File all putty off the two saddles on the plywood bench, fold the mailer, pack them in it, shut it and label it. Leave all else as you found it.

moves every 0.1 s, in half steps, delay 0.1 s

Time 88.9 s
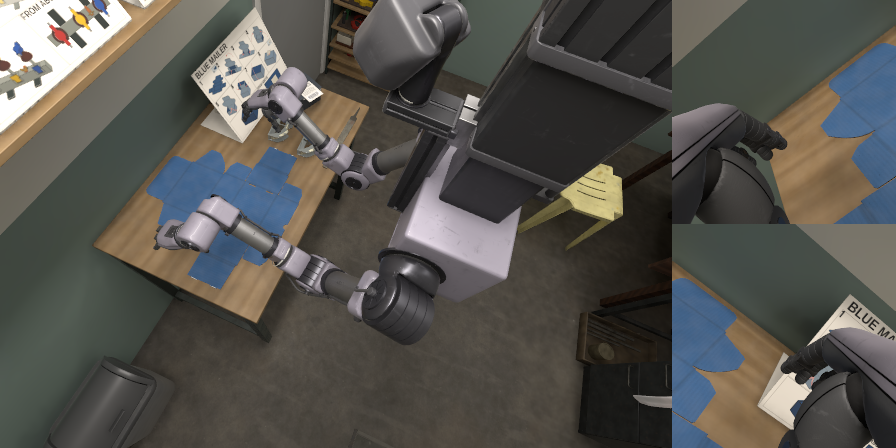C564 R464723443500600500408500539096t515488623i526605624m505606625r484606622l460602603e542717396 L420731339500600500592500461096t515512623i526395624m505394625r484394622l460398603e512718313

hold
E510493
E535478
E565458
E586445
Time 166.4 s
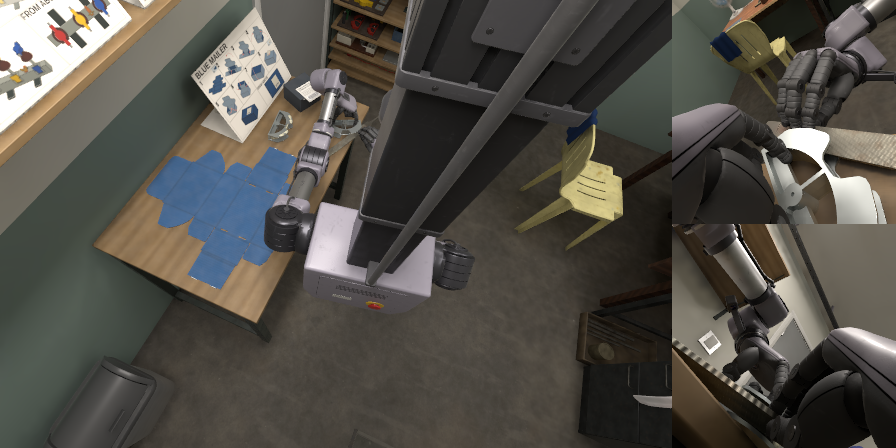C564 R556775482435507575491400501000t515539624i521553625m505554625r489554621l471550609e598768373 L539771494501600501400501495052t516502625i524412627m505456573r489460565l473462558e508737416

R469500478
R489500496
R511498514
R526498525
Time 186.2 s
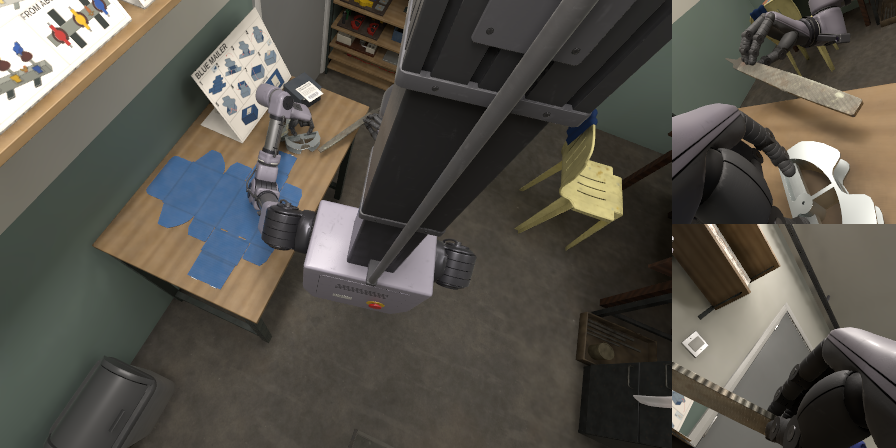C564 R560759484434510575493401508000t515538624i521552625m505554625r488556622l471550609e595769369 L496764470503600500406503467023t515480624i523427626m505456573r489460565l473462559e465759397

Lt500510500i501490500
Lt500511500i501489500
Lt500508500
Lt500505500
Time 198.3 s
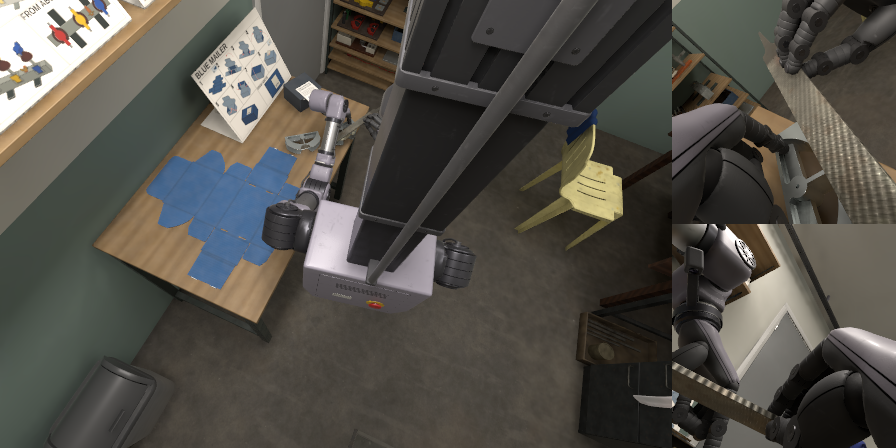C564 R559759485434510575493401508000t515538624i521552625m505554625r488556621l471550609e595769369 L533771486499600502429501430054t515497624i525400626m505457574r489460566l473463560e512759398

L503512495501498496500i502482491
Li502484492
R502504498 Lt505519496i502486492
R507514503 L503516493i502487492
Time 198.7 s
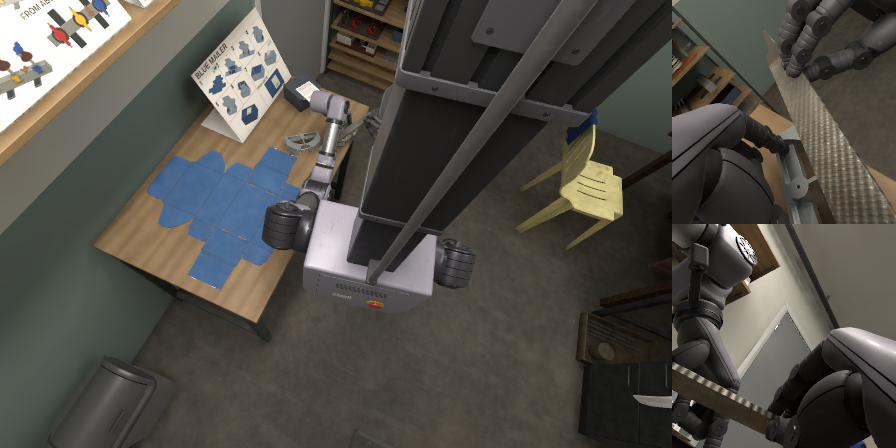C564 R559759485434510575493401508000t515538624i521552625m505554625r488556621l471550609e595769369 L534771486500600501430501428054t516498625i525401626m505457574r489460566l473463560e512759398

R510526508 L501518494
R510532510 L501520494
R510532508 Lt502517496i501484496
R504528501 Li502483497
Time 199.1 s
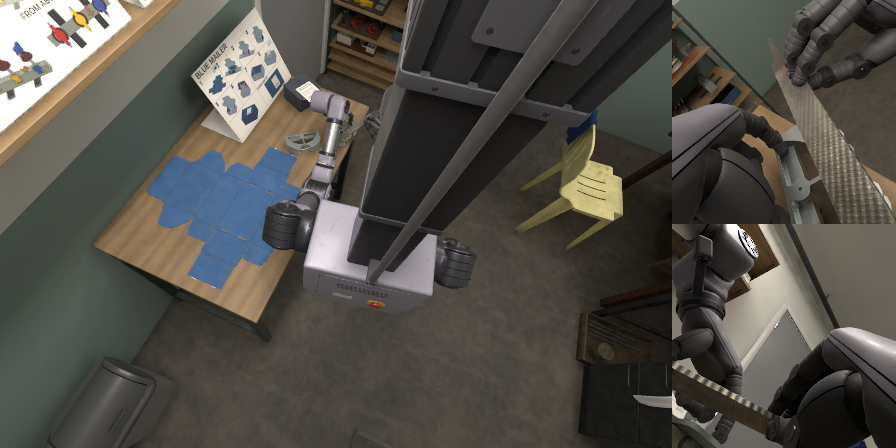C564 R561764487434510575493401508000t515538624i521552625m505554625r488556621l471550609e598766372 L534771486500600501430501428055t518501624i525404623m505457574r489460566l473463560e512759398

R499524496 Lt501516496i502482497
R494524493
R494524491 Li502481495
R489514486 Lt500517496
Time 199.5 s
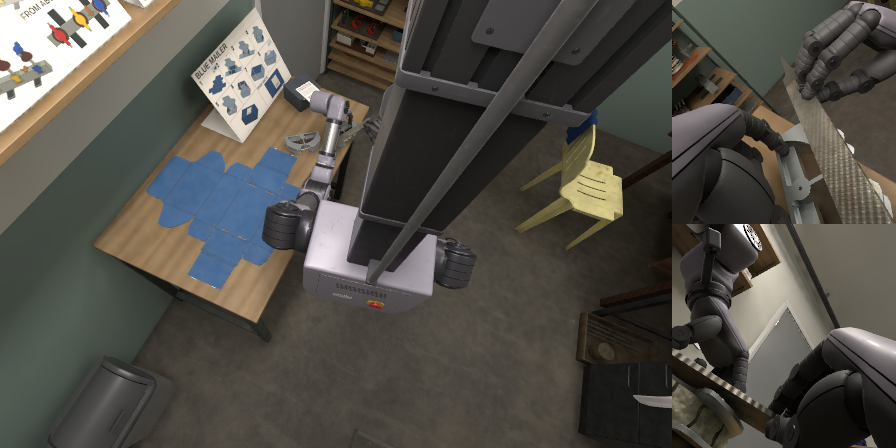C564 R561769487434510575493401508000t516539623i521553625m505554625r489555621l471550609e600764375 L534771486501600501430501428055t518501624i525403625m505457574r489460566l473463560e512759398

R481508479
R477506476 Lt499516496i502480494
R481504479t507536481i498482492m500486492r499498499
R507504503 Lt498516496i502480493
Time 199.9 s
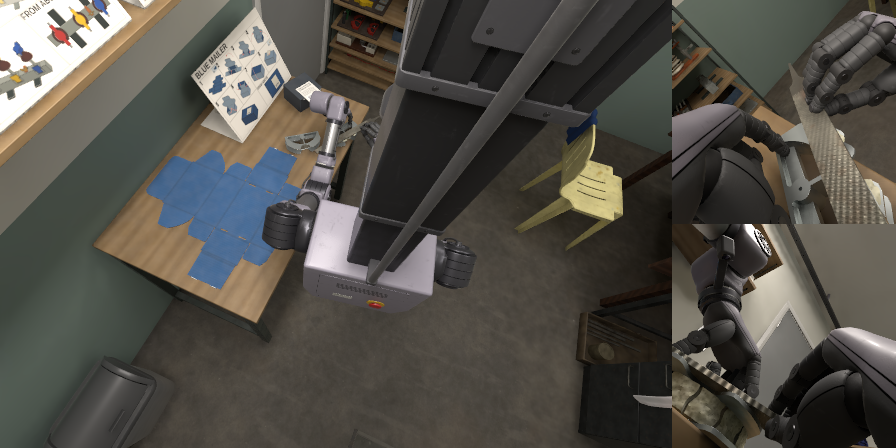C564 R558771484434510575493400507000t516539624i521554625m505554624r489554620l471550609e597767371 L534771486501600501431502428055t518501624i525403626m505457574r489460566l473463560e512759398

R534504526 Li502480493
R541502530 Li502480492
R533502522 Lt498517496
R524504520
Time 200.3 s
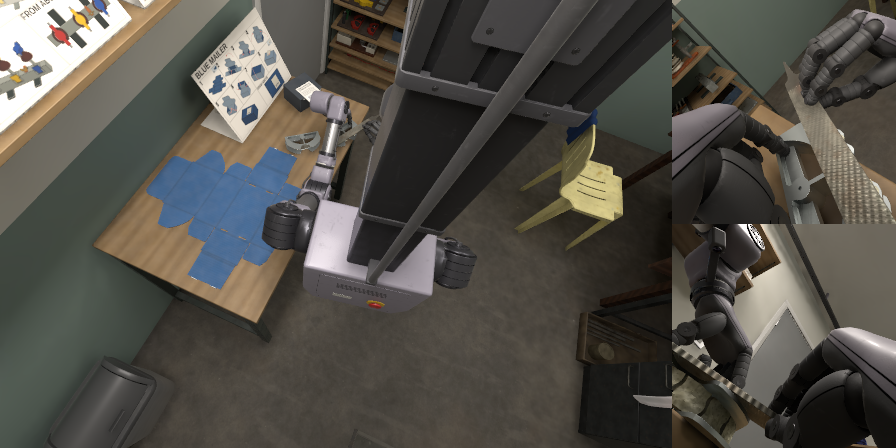C564 R562771488434510575493400507000t516539624i521554625m505554625r489555620l471550609e601762377 L534771486501600501431501428055t517501624i525403627m505457574r489460566l473463560e512759398

R522502518 Lt497516496i502479492
R505500503t506535480i498480491r499498500 Li502479492
R487502484
R474504473 Li503477491
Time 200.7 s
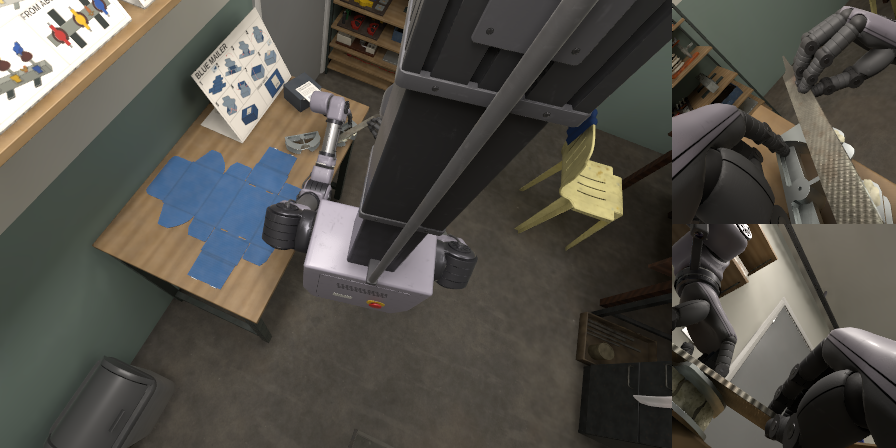C564 R566771491434510575493401507000t516539624i521554625m505554625r489555620l471550609e605753385 L534771486501600501431501428055t517501624i525404626m505457574r489460566l473463560e512759398

R472502471
R465502466 Lt496516496
R466502464
R494504489 Li502477491
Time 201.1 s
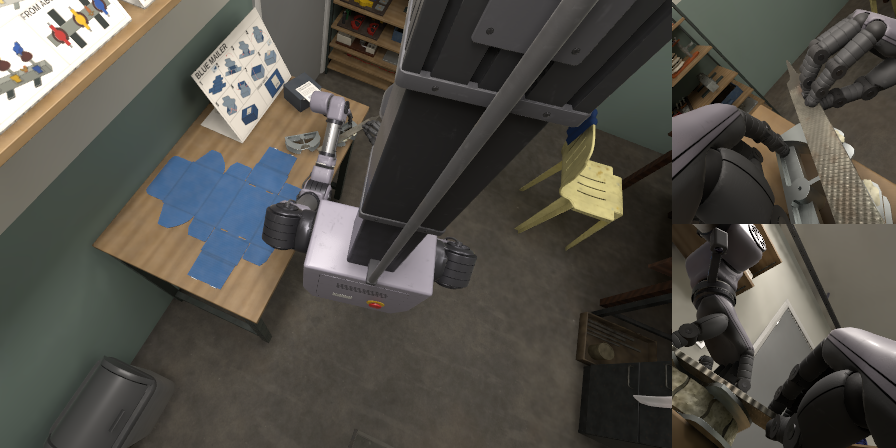C564 R559771486434510575493401508000t516539624i521554626m505554625r489555621l471550609e599765374 L534771486501600501431501427055t517500624i525403626m505457574r489460566l473463560e512759398

R529504521 Li502476491
R541502530
R534502526i498480490r500496499
R525504521
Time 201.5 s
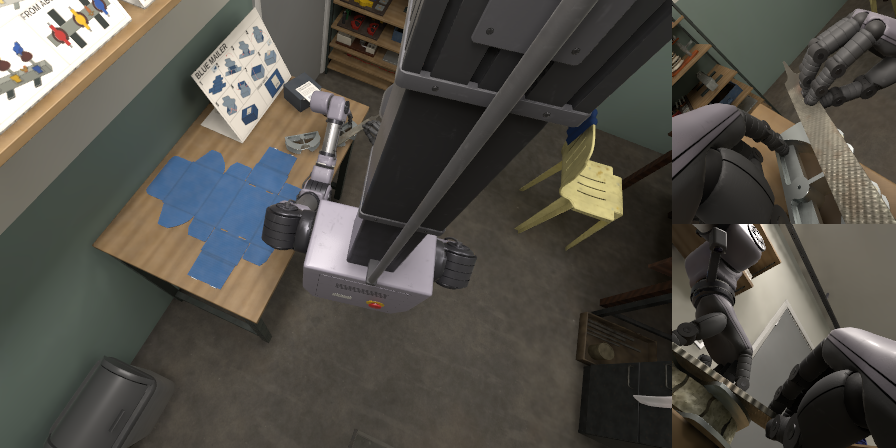C564 R562771487434510575493400507000t516539624i521554626m505554625r489555621l471550609e601762377 L534771485500600501431501427055t517499625i525402626m505457574r489460566l473463560e512759398

R524502518 Lt495517496
R506502501
R487502484 Lt495517495
R474502475
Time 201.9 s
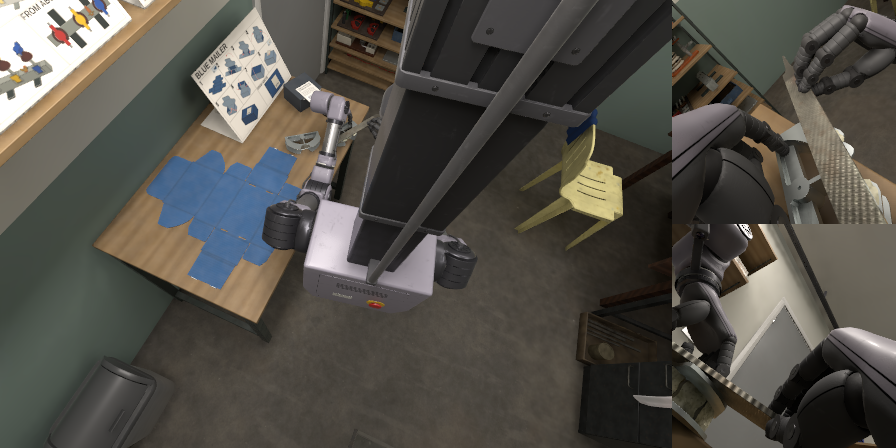C564 R566771491434510575493400507000t516539624i521554625m505554625r489554621l471550609e605753384 L534771486500600501431501427055t516500625i525403626m505457574r489460566l473463560e512759398

R472500473 Li503476490
R465502466
R464502463 Lt496517496
R494502489 Li503475490
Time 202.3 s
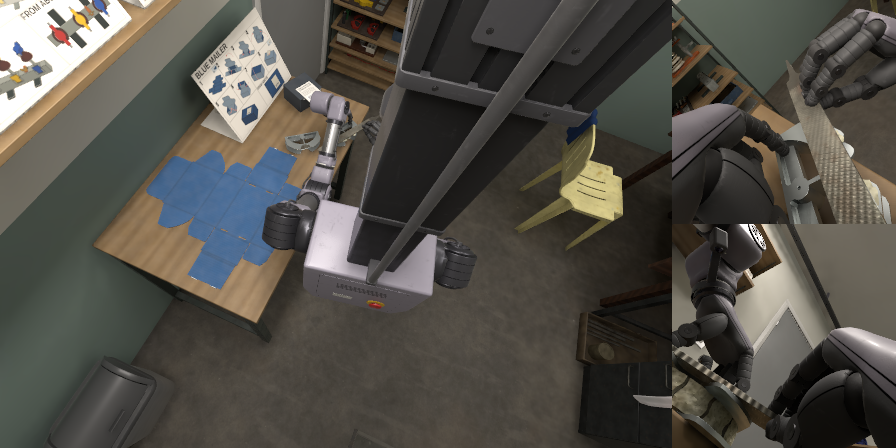C564 R559771486434510575493401508000t516539624i521554625m505554624r489554621l471550609e599765374 L534771486501600501431501427055t516500624i525403626m505457574r489460566l473463560e512759398

R529504521
R541502532
R534502526
R524504520
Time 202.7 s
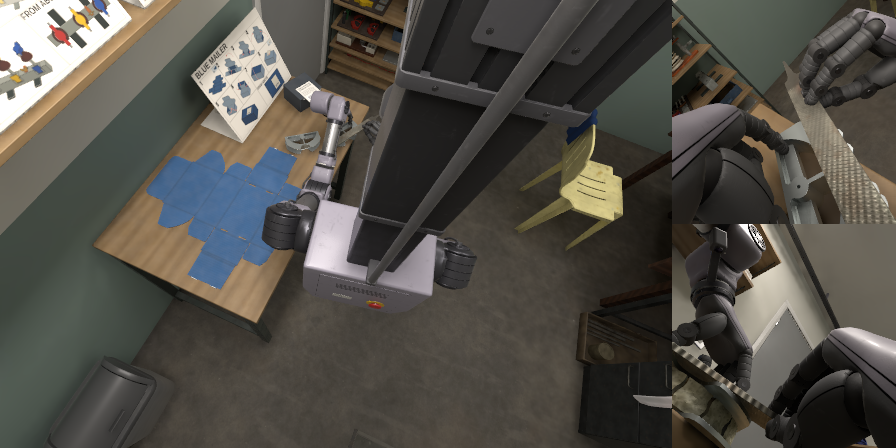C564 R562771487434510575493400507000t516539624i521554625m505554625r489554622l471550609e601762377 L534771485500600500431500427054t516499624i525402625m505457574r489460566l473463560e512759398

R524502518e529422561
R518498511e519438545
R509498502e508474517 Li502477491
Li502477492
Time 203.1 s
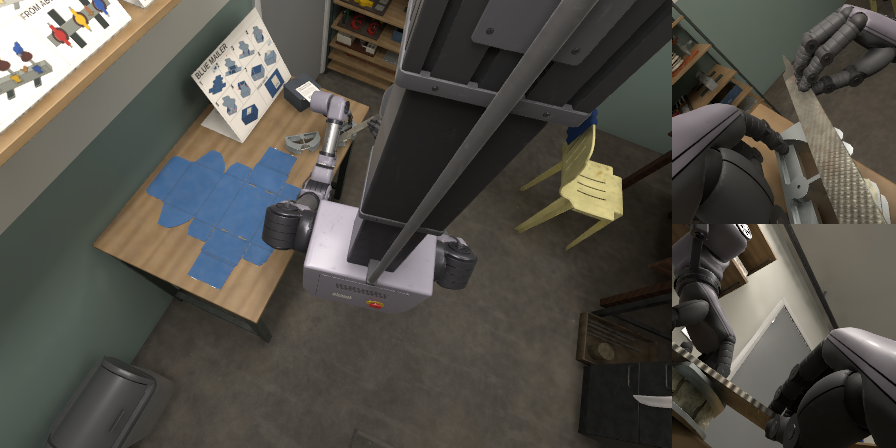C564 R566771491434510575494400508000t516539624i521554625m505554625r489554621l471550609e606749388 L534771485500600501431501427054t516499624i525402625m505457574r489460566l473463560e512759398

Li502478492
hold
R497502496e497508495 Li502479492
R488504490e485550466
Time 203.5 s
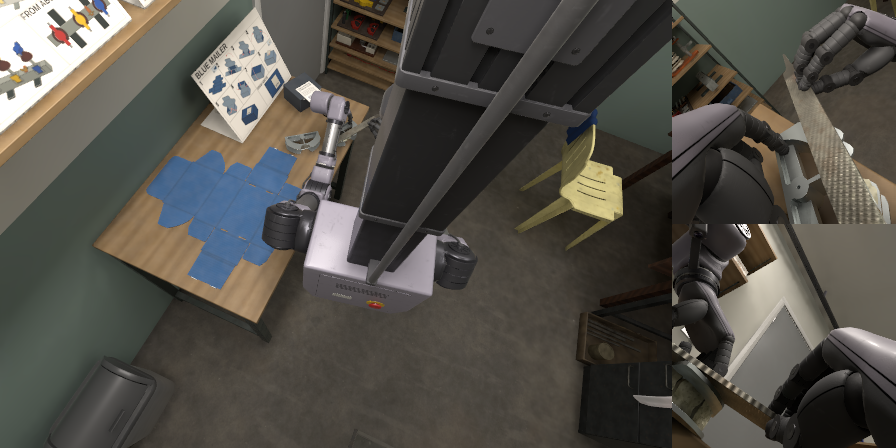C564 R567771491434510575493401508000t516539624i521554625m505554624r489554621l471550609e607748388 L534771485500600501431501427054t516499624i525401626m505457574r489460566l473463560e512759398

R480504482
R476504474
R474502473 Lt497517496i502478492
R465502466
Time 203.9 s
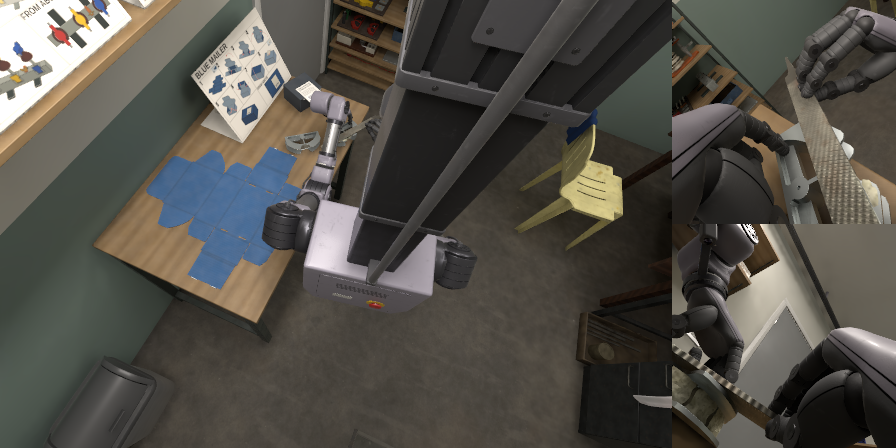C564 R563771489434510575493401508000t516539624i521554625m505554624r489554621l471550609e602759379 L534771485500600501431501427055t516499624i525402626m505457574r489460566l473463560e512759398

R462502463
R492502489 Li502478491
R529504521 Li502478491
R543502532
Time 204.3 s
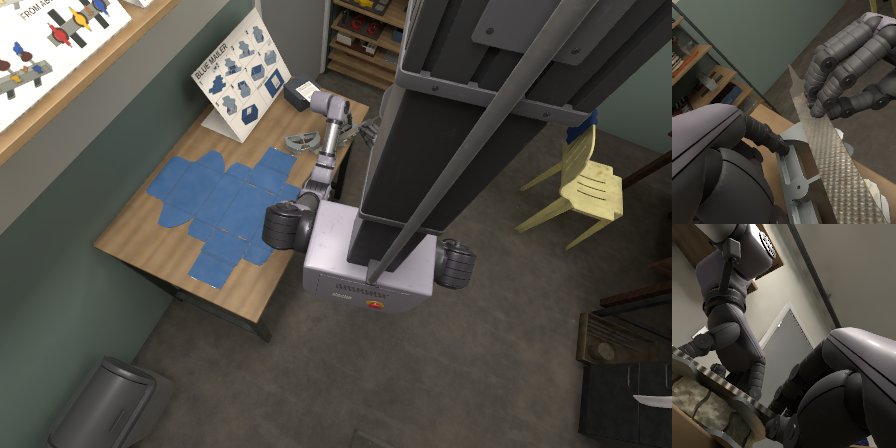C564 R557771484434510575493401508000t516539624i521554625m505554624r489554621l471550609e597767372 L534771485500600501431501427054t516498624i525400626m505457574r489460566l473463560e512759398

R536502525
R527504521
R522502516
R504502501 Li502478490
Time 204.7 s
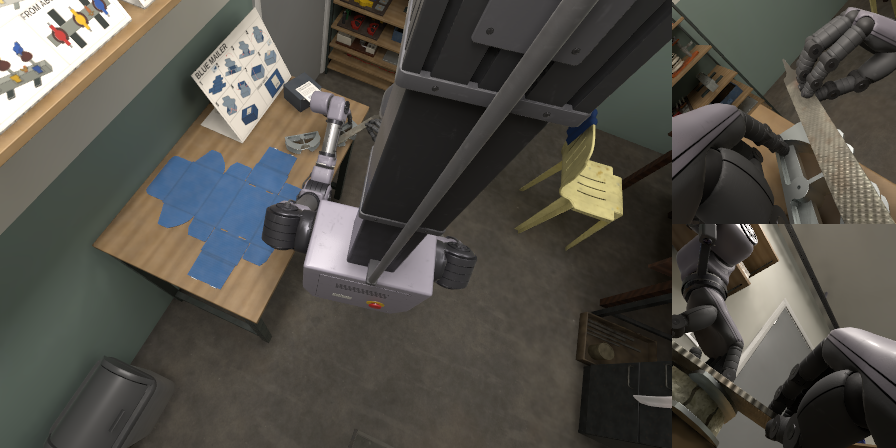C564 R564771490434510575493400507000t516539624i521554625m505554624r489554621l471550609e604755383 L534771485500600501431501427055t516499624i525401626m505457574r489460566l473463560e512759398

R485502485 Li502478490
R475502477
R474502473t505536480m500487493r500497499 Li502479490
R466502466 Li502481491
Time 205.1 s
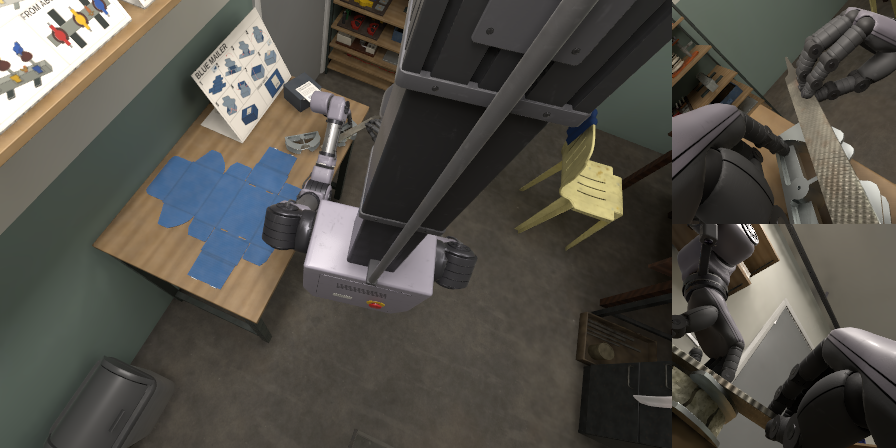C564 R563771489434510575493401508000t516539624i521554625m505554624r489554621l471550609e602760379 L534771485500600501431501427055t516499624i525402627m505457574r489460566l473463560e512759398

R464502463 Li502483491
R491504487 Li502484492
R527504521 Lt498517496i502486492
R541502532
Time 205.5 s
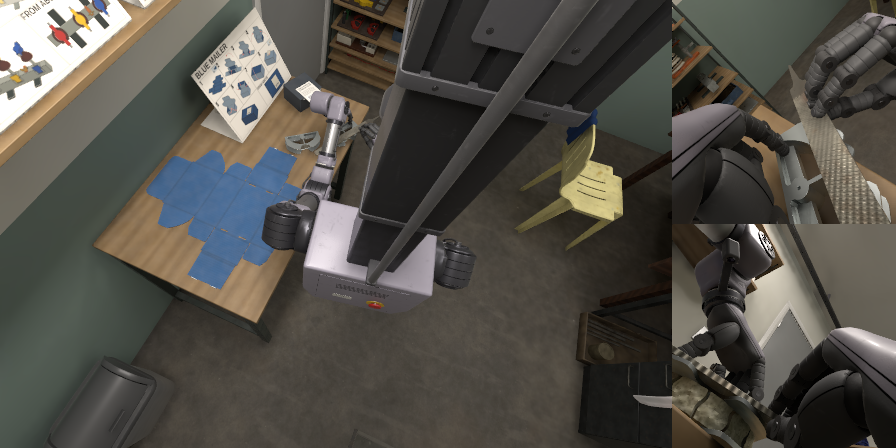C564 R557771484434510575494400508000t515539624i521554625m505554625r489554622l471550609e597767371 L534771485500600501431501427054t516499624i525402625m505457574r489460566l473463560e512759398

R533502524
R524504519 Li502483496
R520502516 Li502482496
R504502501 Li502482497
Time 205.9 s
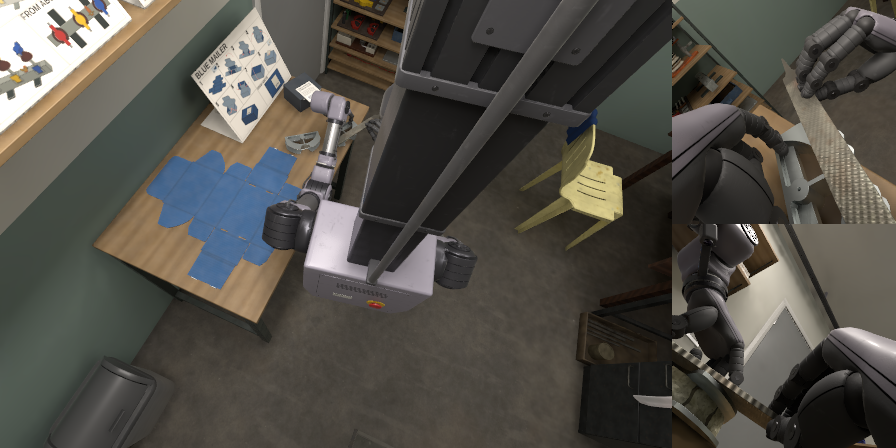C564 R564771490434510575494400507000t515539624i521554625m505554625r489554622l471550609e604755383 L534771486500600501431501428055t516500624i525404623m505457574r489460566l473463560e512759398

R487504484
R474504475 Li502480495
R472502473
R464502464
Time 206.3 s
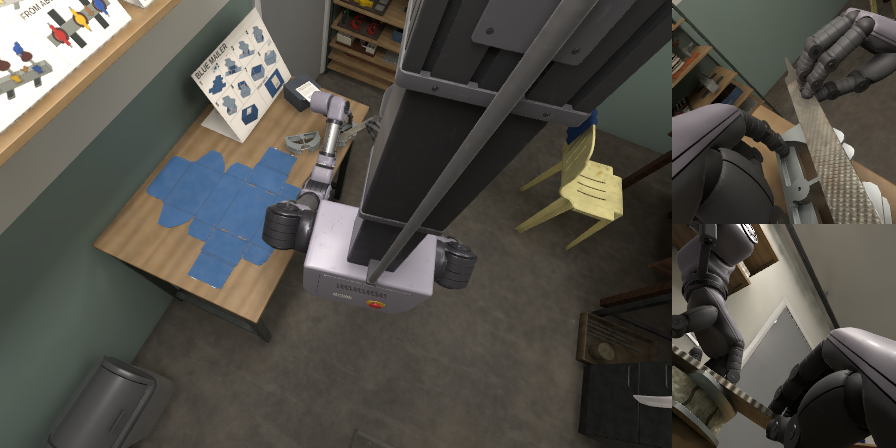C564 R563771489434510575493401508000t515539624i521554625m505554625r489554622l471550609e602759379 L534771486501600501431501428055t516500624i525403626m505457574r489460566l473463560e512759398

R464502463 Li502480494
R491504487
R526504519
R541502530 Li502481493
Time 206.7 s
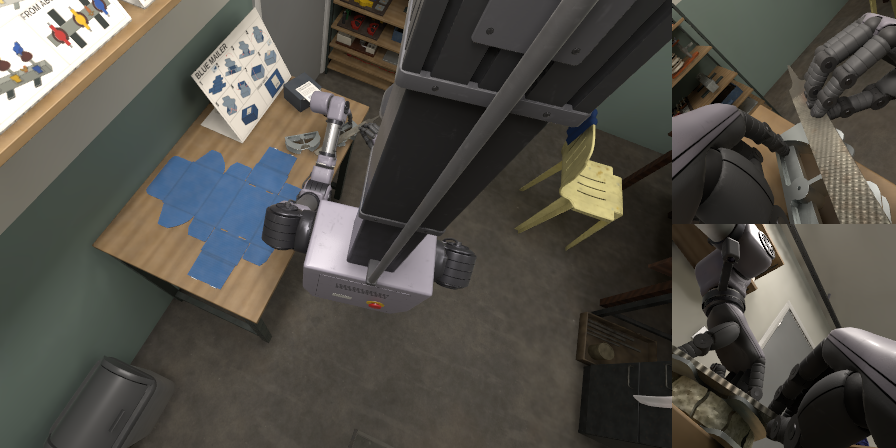C564 R557771484434510575494400508000t515539624i521554625m505554625r489554622l471550609e597767372 L534771485500600501431501428055t516499624i525402626m505457574r489460566l473463560e512759398

R536502525
R527504521
R522502518
R509494506 Li502480492
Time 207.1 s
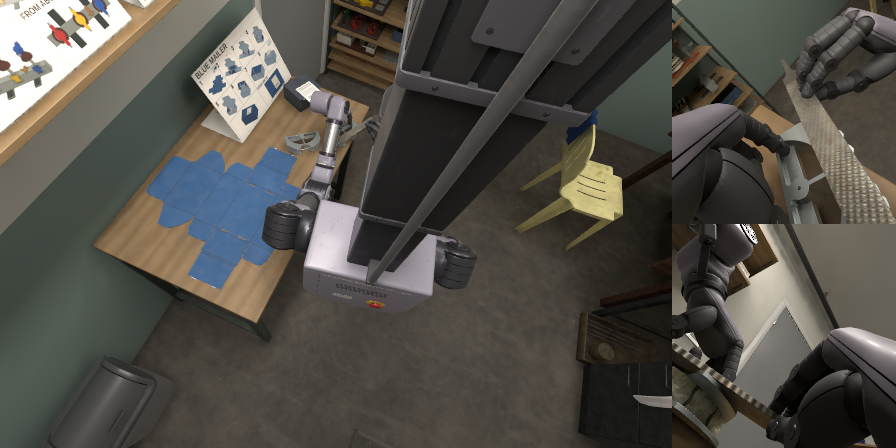C564 R564771490434510575494400507000t515539624i521554625m505554625r489554622l471550609e604755383 L534771486501600501431501428055t516500624i525402627m505457574r489460566l473463560e512759398

R496484493
R488480482
R486472480 Li502479491
R481468479
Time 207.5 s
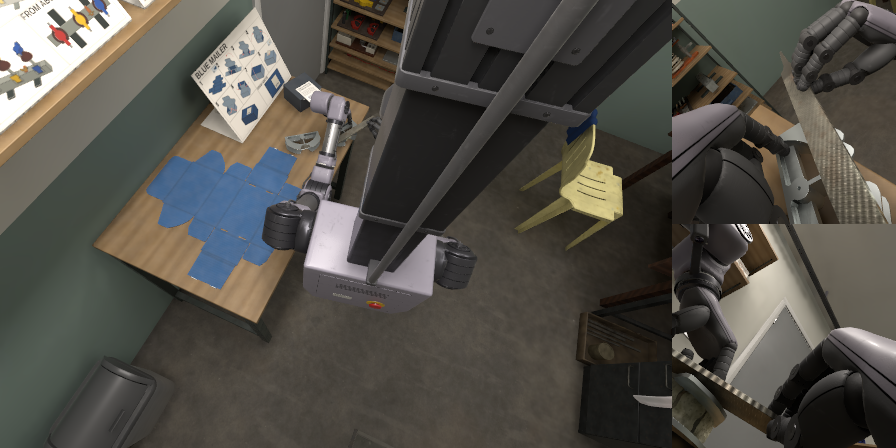C564 R565768490434511575493401508000t515539624i521553625m505554625r489555622l471550609e603760379 L534771486500600501431501428055t516500624i525402627m505457574r489460566l473463560e512759398

R479464476t508536480r500494497 Li502479490
R479462476 Li502481491
R483470479 Li502483491
Li501485492
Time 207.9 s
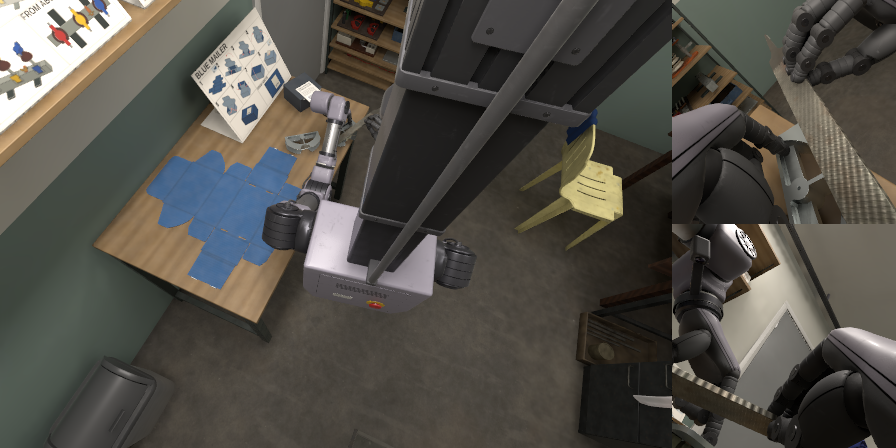C564 R560761485434511575493401508000t514539624i521553625m505555625r488557622l471550609e597768370 L534771486500600501431501428055t516500624i525402627m505457574r489460566l473463560e512759398

Li501486492
hold
R499500496 Lt499516496i502484495
R499500496 Li502483496
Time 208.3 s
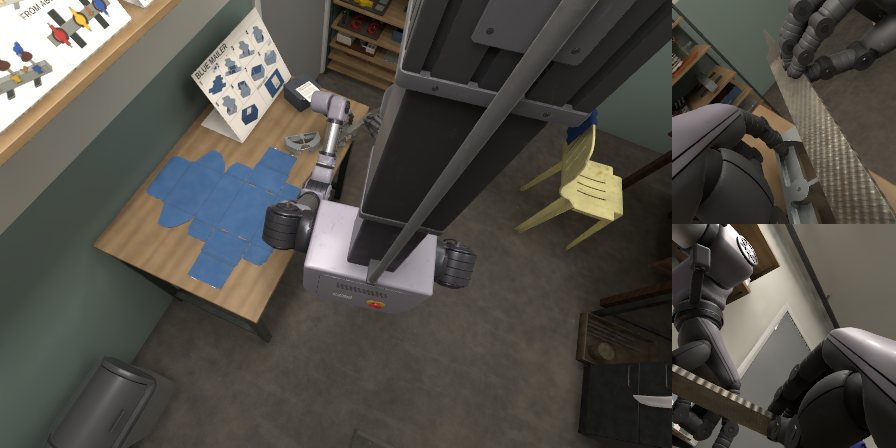C564 R560759484434511575493401508000t514539624i521553625m505555625r488557622l471550609e595769368 L534771486500600501431500428055t515501624i525404623m505457574r489460566l473463560e512759398

Li502482497
L495516503504498497500
L488512523502492498500i502482496
L484510542502490498500i502481495
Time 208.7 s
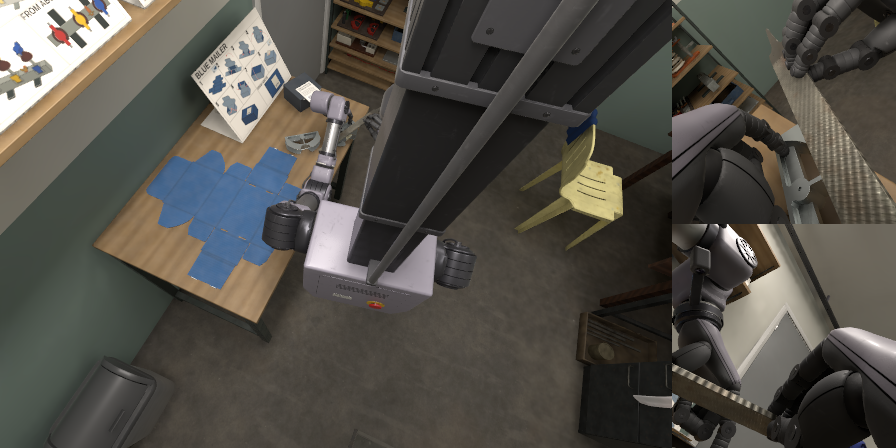C564 R560759484434511575493401508000t514539624i521553625m505555625r488557622l471550609e595769368 L534771487501600501432501427055t517501624i525404625m505457574r489460566l473463560e512759398

L482510551502488500500
L489510547502486500500t496515496i502480493
L504510532502480500500i502480493
L517510523502476500500t496515496
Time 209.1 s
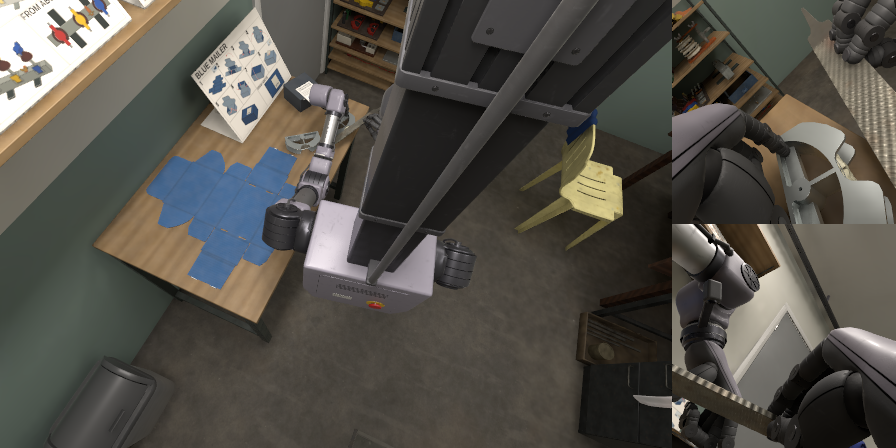C564 R559759484434510575493401508000t514539624i521553625m505555625r488557622l471550609e595769368 L531771496501600501440501420056t517501624i525404626m505457574r489460566l473463560e510753404

Rt509536480r500492497 L524510519502474500500i502479492
R500506498 L526510519502472500500
R497524495 L526510519502474500500i502478491
R494538493 L522510516502478500500
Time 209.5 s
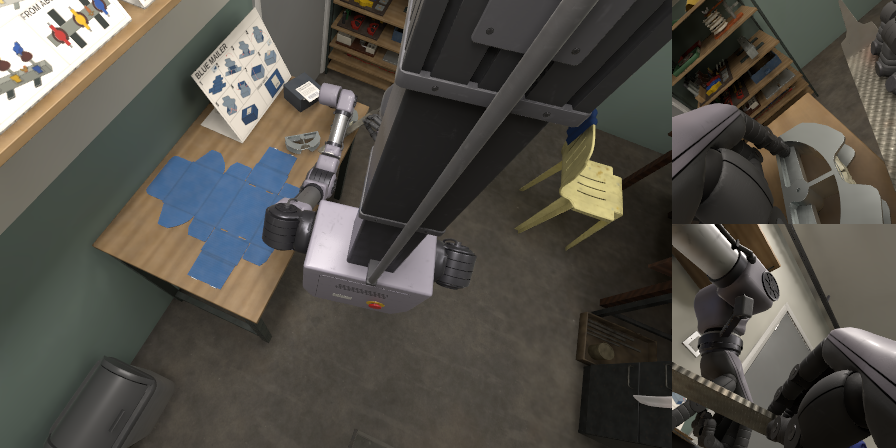C564 R559760484434510575493401508000t515539624i521553625m505555625r488557622l471550609e595769368 L536771501500600501457501410055t514501624i525403627m505457574r489460566l473463560e515750404

R493542493 L511510506t500516496
R492538491 Li502478490
R492534491504500499500 Lt501516496i502478490
R492532491508500498500 Li502480491
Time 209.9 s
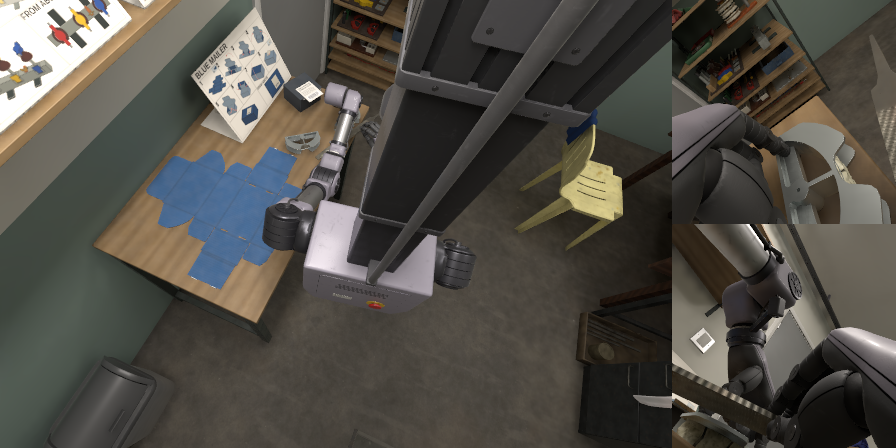C564 R557769482434510575493401507000t515539624i521553625m505555625r488557622l471550609e596769369 L538771503500600501463501407055t514501624i525403627m505457574r489460566l473463560e518748405

R493532493508500498500 Lt502516496i502482491
R495526495506500499500 Lt502516497i501484492
L502510500502498498500t502516497i501485492
R500502498
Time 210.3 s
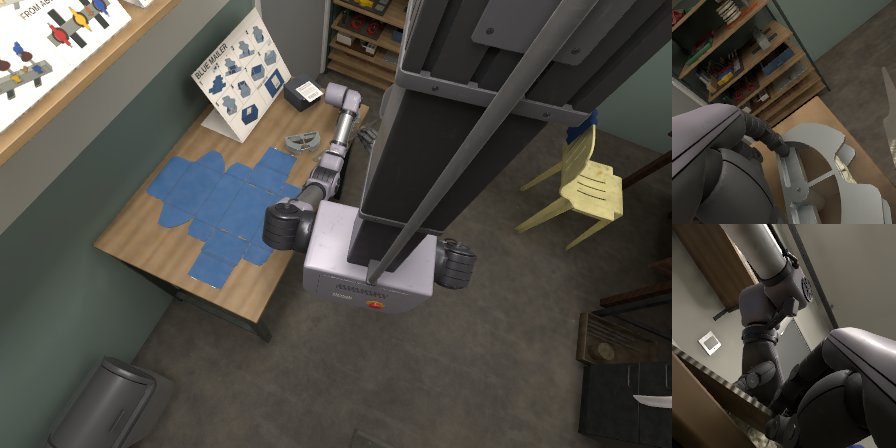C564 R556775481435507576491400501000t516539624i521553625m505554625r489554622l471550609e597766372 L538771503500600501463501407055t515502624i525405625m505457574r489460566l473463560e518748405

Li502482495
Lt503515496i502481495
R502500498500500500500 Li502480495
Li502479495
hold
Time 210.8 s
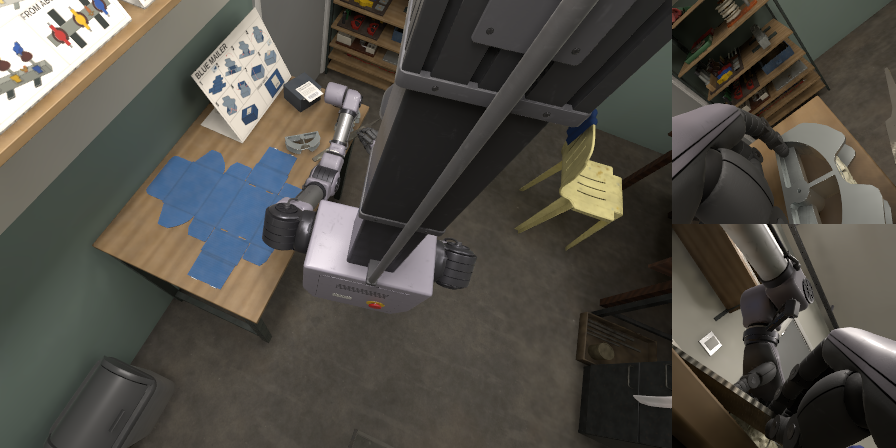C564 R556775481435507575491400501000t516539624i521553625m505554625r489554621l471550609e597766373 L538771503500600501463501407056t515502624i525405624m505457574r489460566l473463560e518748405

Li502478495
Li502478494
Li502478493
R500500500500500500500 L504510497i502477492
